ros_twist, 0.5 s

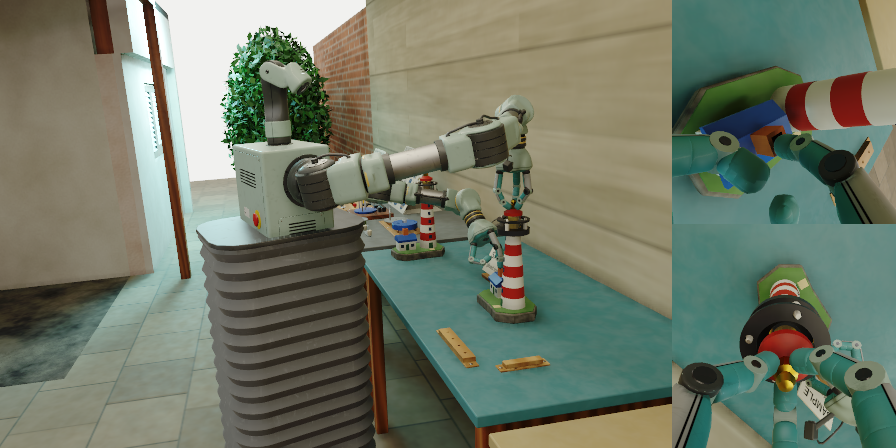R 589 -222 318, 0 0 -100, -15 99 0, 11, tips 0 -13 147, 13 6 146, -11 8 147. L 618 -130 120, -6 -75 -66, -5 -66 75, 9, tips 0 0 147, 16 -10 108, -16 -9 109. Base. Camera -413 -1356 643, 38 89 -23, 91 -41 -7

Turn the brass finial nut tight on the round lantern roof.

right_twist: {linear: {x: 0.000, y: -0.002, z: 0.001}, angular: {x: 0.00, y: 0.00, z: -0.70}}
right_gripper: {position: 0.013}
right_thumb: {thumb_x: 0.000, thumb_y: 0.010, thumb_z: -0.010}
right_index: {index_x: -0.015, index_y: -0.004, index_z: -0.015}
right_middle: {middle_x: 0.010, middle_y: -0.009, middle_z: -0.013}
left_twist: {linear: {x: 0.000, y: 0.000, z: 0.000}, angular: {x: 0.00, y: 0.00, z: 0.00}}
left_gripper: {position: 0.015}
left_thumb: {thumb_x: 0.000, thumb_y: 0.000, thumb_z: 0.000}
left_index: {index_x: 0.000, index_y: 0.000, index_z: 0.000}
left_middle: {middle_x: 0.000, middle_y: 0.000, middle_z: 0.000}
cmd_vel: {linear: {x: 0.000, y: 0.000}, angular: {z: 0.000}}
